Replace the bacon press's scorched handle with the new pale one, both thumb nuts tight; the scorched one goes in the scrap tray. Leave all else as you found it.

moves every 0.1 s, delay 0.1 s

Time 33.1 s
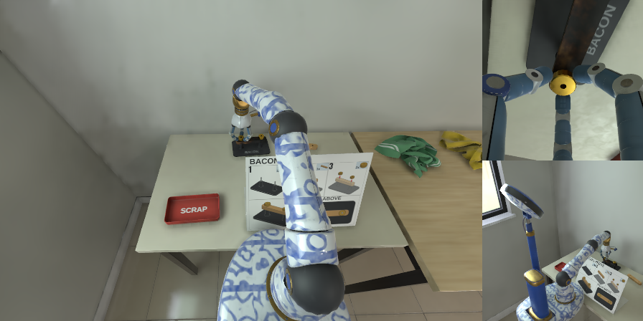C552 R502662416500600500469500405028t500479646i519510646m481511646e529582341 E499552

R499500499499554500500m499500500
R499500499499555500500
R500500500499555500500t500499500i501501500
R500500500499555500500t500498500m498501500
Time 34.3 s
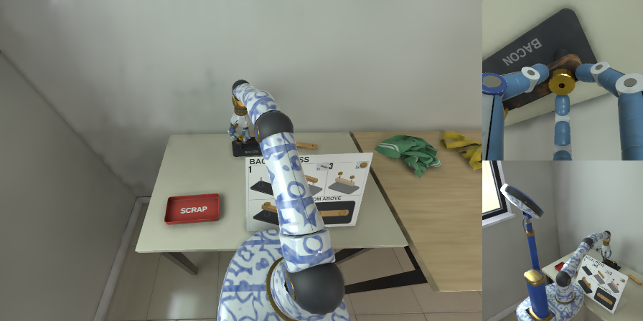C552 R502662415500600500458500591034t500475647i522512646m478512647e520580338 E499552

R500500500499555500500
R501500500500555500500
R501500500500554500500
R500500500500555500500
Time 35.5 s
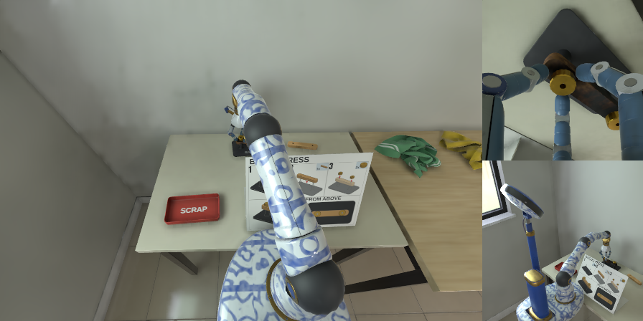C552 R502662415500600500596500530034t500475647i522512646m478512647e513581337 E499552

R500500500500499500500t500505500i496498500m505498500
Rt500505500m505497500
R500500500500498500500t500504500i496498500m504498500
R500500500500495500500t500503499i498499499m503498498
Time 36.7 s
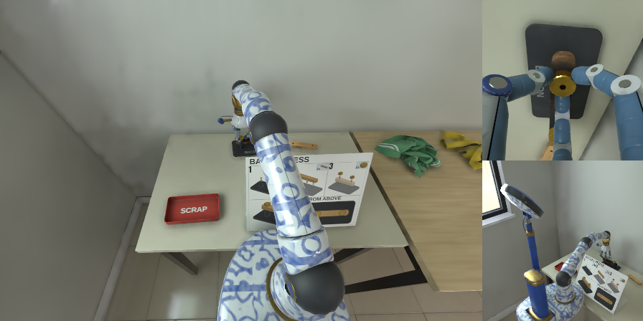C552 R502662415500600500514500599022t500481646i517510645m483509646e518580338 E499552

R500498500501446500500
R500498500501446500500m515493493
R500498500500445500500
R500498500500445500500
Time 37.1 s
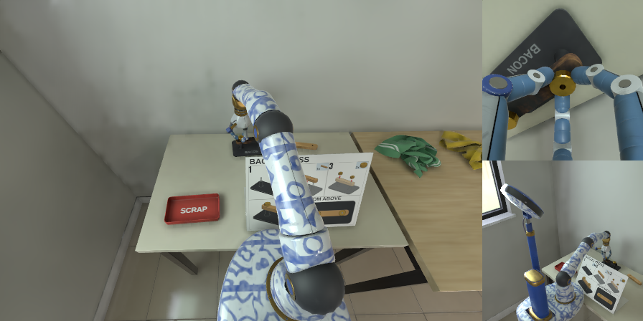C552 R502662415500600500439500579022t500481646i517509645m483509646e521580339 E499552

R500498500500446500500
R500498500500445500500
R500498500500445500500
R500498500501445501500
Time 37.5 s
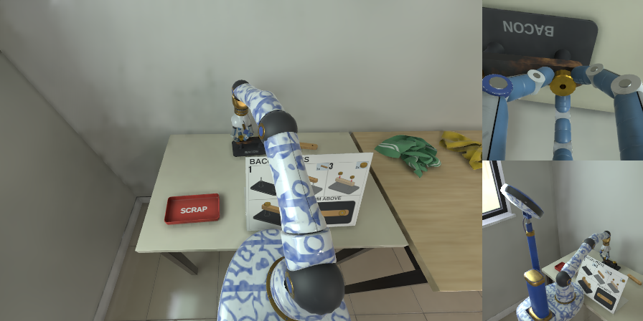C552 R502662415501600500401501511022t500481646i517509645m484510646e524581340 E499552

R500498500501445501500
R500498500501445500500
R500498500501445500500
R500498500501446500500
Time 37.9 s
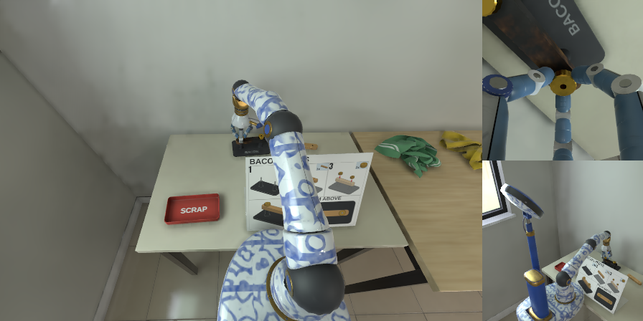C552 R502662415500600500423500436022t500481646i518509645m484510646e528581340 E499552

R500498500500445500500
R500498500500445500500
R500498499501445500500
R500497499501449500500i486493493m513491492
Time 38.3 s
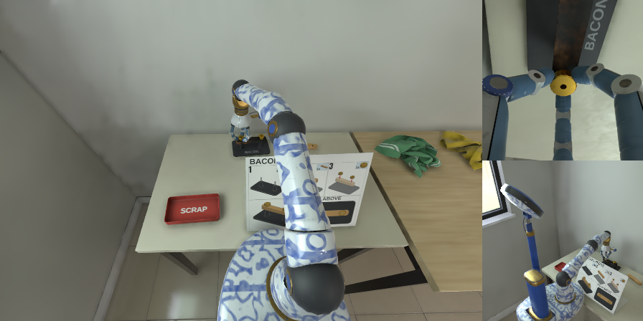C552 R502662415500600499482499402022t500482646i517509645m484510646e530583341 E499552

R500497500501467500500
R500498500
hold
hold
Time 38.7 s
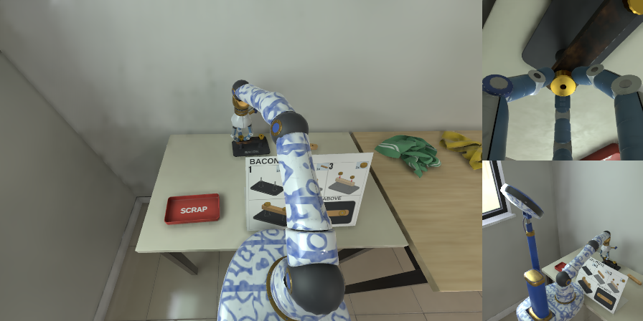C552 R502662415500600500521500402022t500482646i517510645m483510646e531583341 E499552

Rt500505498i493496497m507496497
R501498500500503500500t500499500i499500500m500500501
R500498500500512500500i501501500m499500500
R500498500500523500500t500499500i501501500m499500500
R500499499499537500500t500498500i502501500m499500499
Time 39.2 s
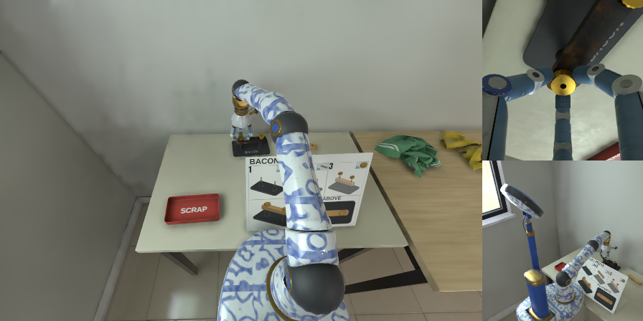C552 R502662416500600500509500400026t500480646i518511646m482511647e531583341 E499552

R500500499499549500500t500497500m498501499
R500500500499554500500
R500500500499555500500t500498500m498501500
R500500500499555500500t500498500i501501500m498501500
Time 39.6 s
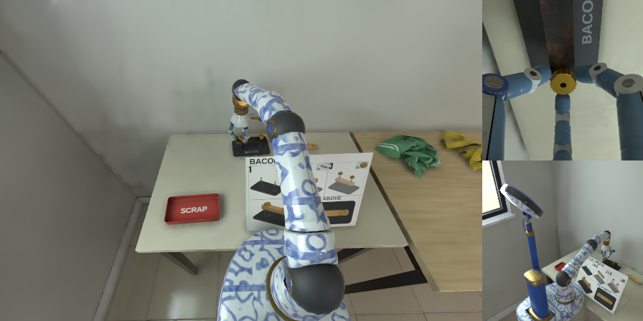C552 R502661416500600500443500418030t500477646i520512646m480511646e529582341 E499552

R500500499500554500500
R500500499500554500500i501501500
R500500500499555500500
R500500501499555500500i501500500
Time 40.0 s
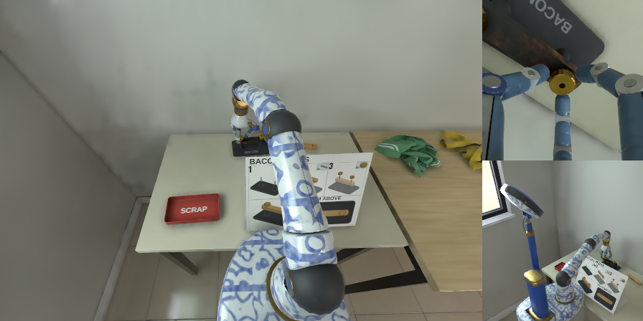C552 R502661415500600500401500484033t500476646i521512646m479512646e526580340 E499552

R500500500499555500500
R500499499500554500500
R500500500500555500500
R500500500499555500500
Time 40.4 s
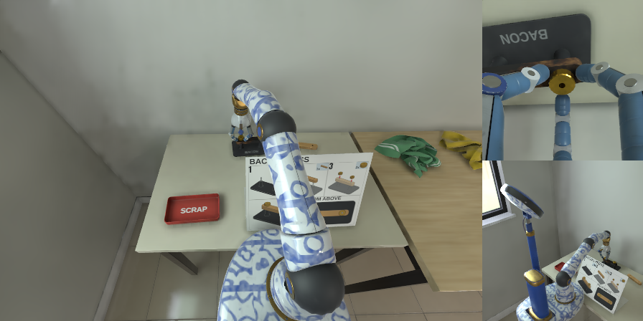C552 R502661416500600500426500567033t500476646i521512646m479512646e522580339 E499552

R500500500499555500500
R500500500500554500500
R500500500500554500500
R500500499500555500500
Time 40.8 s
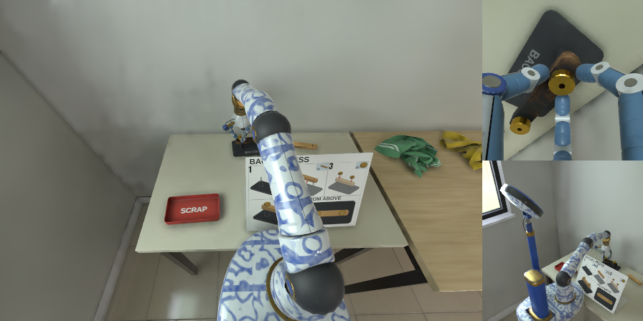C552 R502662416500600500487500599033t500476646i521512646m479512646e519580339 E499552

R501500499500555500500
R500499500500555500500
R500500500499555500500
R500500500499554500500
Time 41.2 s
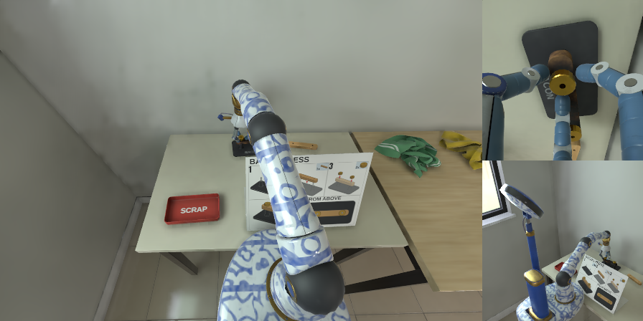C552 R502661416500600500563500578033t500476646i521512646m479512646e516580338 E499552

R501500500500551500500
R500500500500533500500e492501497
hold
hold
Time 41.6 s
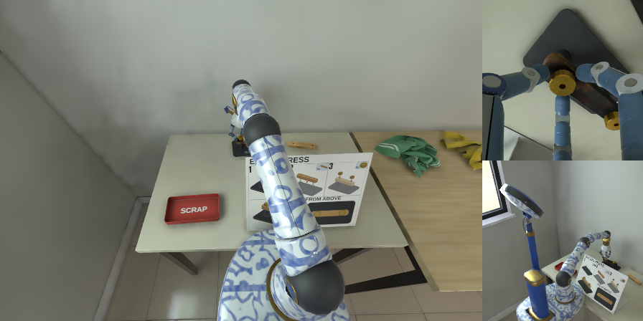C552 R502662416500600500595500530033t500476646i521512646m479512646e513581337 E499552

R501500500500500500500
hold
Rt500502500i498499500m502499500
R500499499500499500500t500504500i496498500m504498500
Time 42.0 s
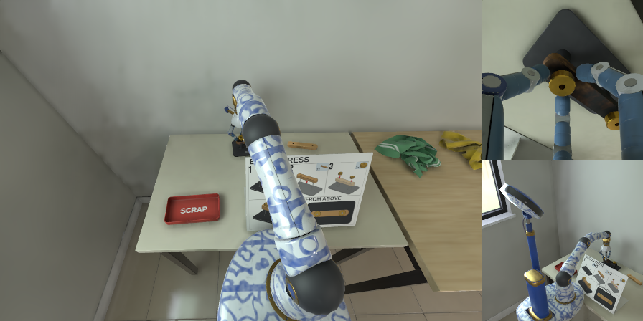C552 R502662416500600500596500530033t500476646i521512646m479512646e513582337 E499552

R500499499500498500500
R500500500500497500500t500504500i496498500m504498500
R500500500500496500500t500502499i497498499m503498499
R500500500501489500500t500506497i492495496m508495496
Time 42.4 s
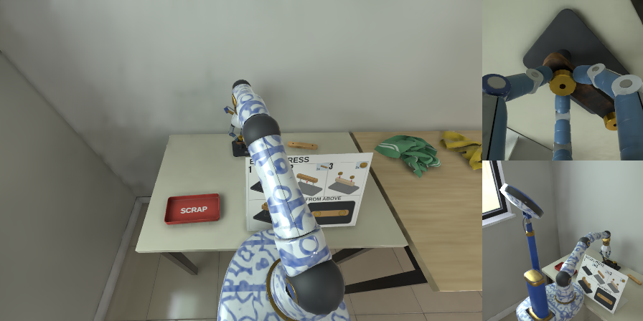C552 R502662416500600500595500533026t500479646i518511646m482510647e513581337 E499552

R500500500501479500500t500510495i487492493m513492493
R500499500500464500500t500511496i487492493m514493493
R500499500500452500500t500510496
R500499500500446500500i489491494
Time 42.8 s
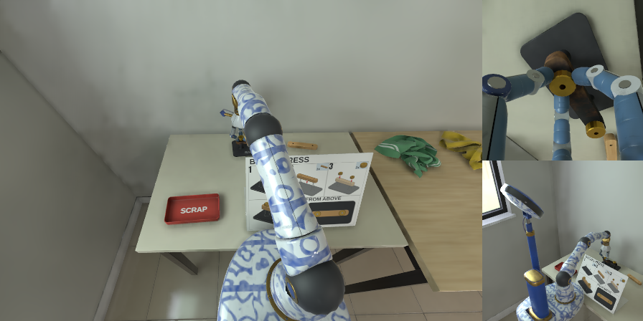C552 R502662415500600500575500566023t500481646i516511645m483509646e514581337 E499552

R500499500501445500500
R500499500501445500500
R500498500500445500500m514495493
R500499500500445500500
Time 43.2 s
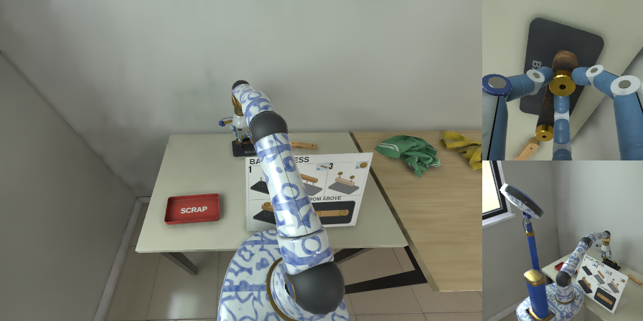C552 R502662416500600500505500600023t500481646i516510646m483509646e517580338 E499552

R501499500500445500500
R500498500501445500500
R500499500500445500500
R500498500500445500500
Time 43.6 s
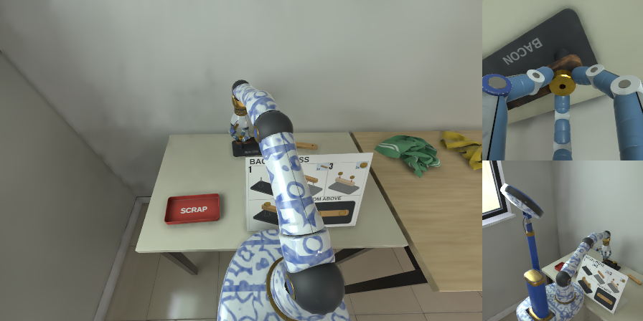C552 R502662415500600500425500566023t500481646i517510646m483509645e521580339 E499552

R500498500500445500500
R500498500501445501500
R500498500501445501500
R500498500501445500500
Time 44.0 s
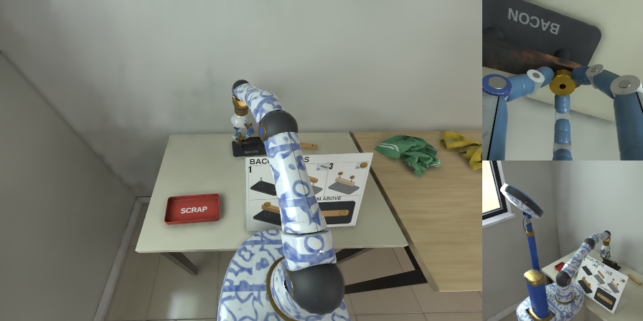C552 R502662415500600500400500501023t500481646i517510646m483509645e524581339 E499552

R500498500501446500500
R500498500501445500500
R500498500501445500500
R500498500501446500500
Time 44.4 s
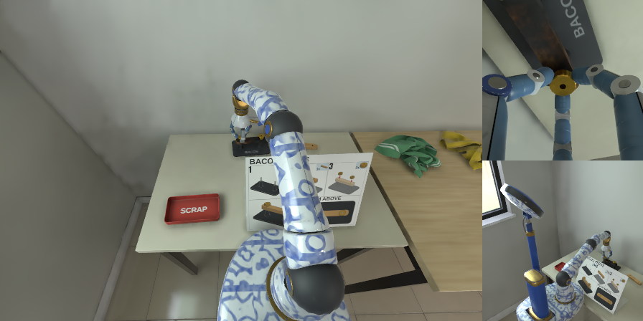C552 R502662415500600500430500429023t500481646i517510646m483510645e527581340 E499552

R500498500501445500500
R500498500501445500500
R501498500500448500500
R501498500500468500500
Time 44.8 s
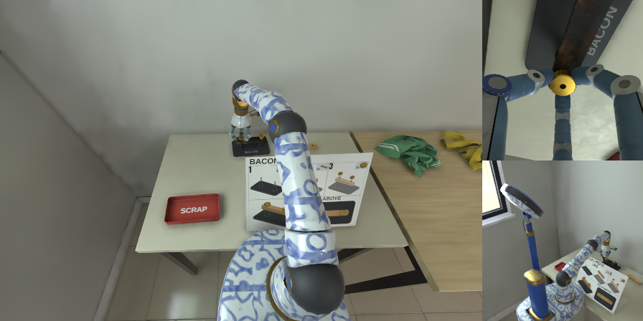C552 R502662415500600500510500401023t500481646i517510646m483510645e530583341 E499552

R500498500500488500500
hold
hold
Rt500507497i491492495m510496496
R500498500501503500500t500502499i497497499m504499499
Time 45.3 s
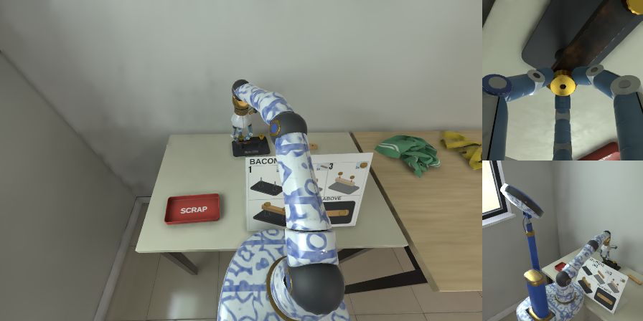C552 R502662415500600500521500402023t500481646i517510646m483510645e531583341 E499552

R500498500500512500500t500499500i501500500m499500500
R500498500500523500500t500499500i501501500m499500500
R500499500500537500500t500498499i501501499m499500499
R500500499500548500500t500498500i501501499m499500499
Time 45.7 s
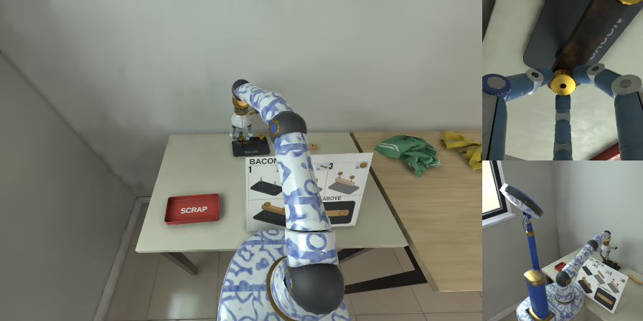C552 R502661416500600500497500400027t500480646i519511647m481511646e530582341 E499552

R500500500499553500500
R500500500499554500500
R500501500499554500500
R501500499499554500500t500499500i501501500
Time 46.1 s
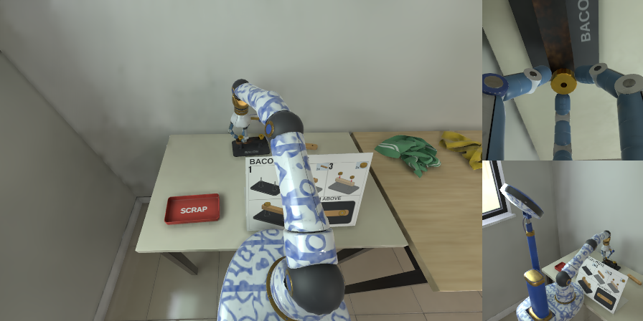C552 R502661416500600500436500423029t500478646i520512646m481511645e527581340 E499552

R500500500500554500500i501501501m499501501
R500500500500554500500t500498501m498501501
R500500500499554500500i501500501
R500499500499555500500i501500500
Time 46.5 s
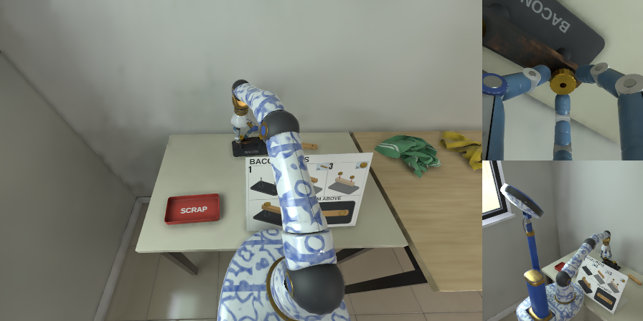C552 R502661416500600500400500502032t500476646i521513647m480512646e524581340 E499552

R500500500500554500500t500499500
R500500500500554500500
R501500499499554500500
R500500500499554500500
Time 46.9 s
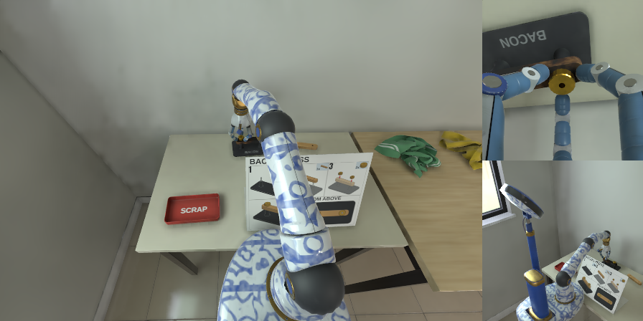C552 R502661416500600500431500572033t500475647i521513646m479512646e521580339 E499552

R500500500500554500500
R500500500500554500500
R501499500500554500500
R500500500499554500500
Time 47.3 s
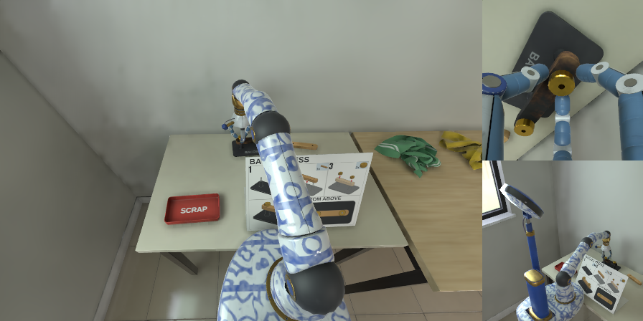C552 R502661416500600500494500600034t500475647i522513646m479512646e518580338 E499552

R500500500499554500500
R500500500500550500500
R500499499500532500500
R500499499500512500500
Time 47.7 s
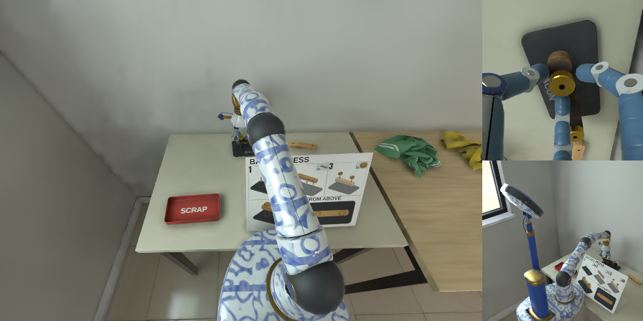C552 R502661416500600500570500572034t500475647i522513646m479512646e515581338 E499552

R500500500
hold
Rt500503500i498499500m502499500
Rt500505500i496498500m504498500
R500500500500499500500t500505500
